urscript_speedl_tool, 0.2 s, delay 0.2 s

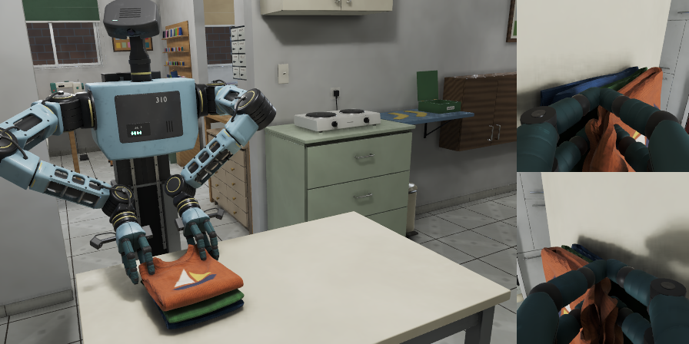R -286 490 889, 42 57 -71, -27 82 50, 0, tips 19 -2 131, 19 7 133, -19 8 133, -19 -11 132. L -142 491 973, 40 58 -71, 30 -81 -50, 0, tips 18 2 131, 19 -7 132, -19 -10 132, -19 10 132. Base. Camera 548, -1 27 96, 100 4 0

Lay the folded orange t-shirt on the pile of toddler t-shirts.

speedl(in_tool([-0.003, -0.017, -0.002, 0.00, 0.01, -0.01]), a=5) # right
rq_move(165) # right
set_thumb([0.000, -0.035, 0.002]) # right
set_index([0.000, 0.040, 0.004]) # right
set_middle([0.000, 0.059, 0.000]) # right
set_ring([0.000, -0.056, 0.003]) # right
speedl(in_tool([0.005, 0.015, -0.003, 0.00, 0.00, 0.00]), a=5) # left
rq_move(167) # left
set_thumb([0.000, 0.034, 0.003]) # left
set_index([0.000, -0.038, 0.007]) # left
set_middle([0.000, -0.060, 0.005]) # left
set_ring([0.000, 0.058, 0.004]) # left
set_base([0.000, 0.000, 0.00])
